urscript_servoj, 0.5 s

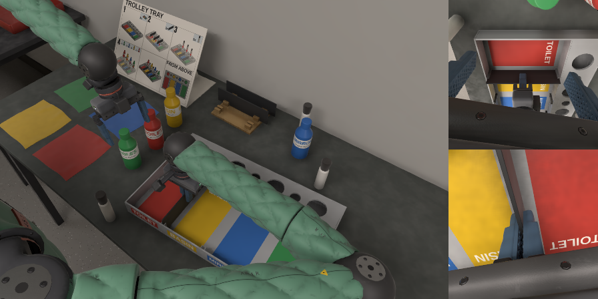R joints 79 48 -92 135 77 -88 82, 522 -123 45, 0 0 -100, -9 100 0, 3. L joints 121 43 -114 138 103 -61 -10, 506 64 223, 2 -21 -98, 99 -13 5, 110. Torso joints 614. Base. Camera 121 -577 922, 52 41 -75, 62 -79 0
servoj([1.3717, 0.8333, -1.6102, 2.3492, 1.3356, -1.5363, 1.4285]) # right
rq_move(248) # right
servoj([2.1173, 0.7471, -1.9867, 2.4003, 1.8040, -1.0591, -0.1680]) # left
rq_move(0) # left
set_torso([0.614])
set_base([0.000, 0.000, 0.0000])

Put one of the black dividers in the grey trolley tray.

servoj([1.3663, 0.8327, -1.6142, 2.3449, 1.3287, -1.5341, 1.4253]) # right
rq_move(185) # right
servoj([2.1163, 0.7467, -1.9873, 2.3993, 1.8036, -1.0588, -0.1687]) # left
set_base([0.000, 0.000, -0.0002])
